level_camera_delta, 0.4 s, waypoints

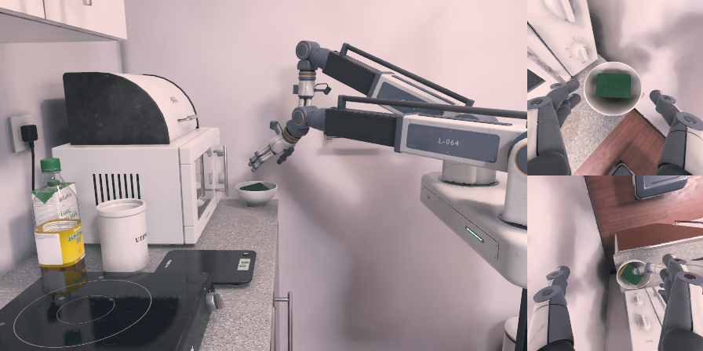R 142 148 1471, -3 100 1, -20 0 -98, 126, tips 0 -75 146, 12 74 147, -12 74 147. L 7 268 1389, -47 67 57, 77 0 64, 100, tips 0 59 146, 12 -58 147, -12 -58 146. Camera 426, 0 22 98, 100 2 0

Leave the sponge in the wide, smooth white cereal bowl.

done
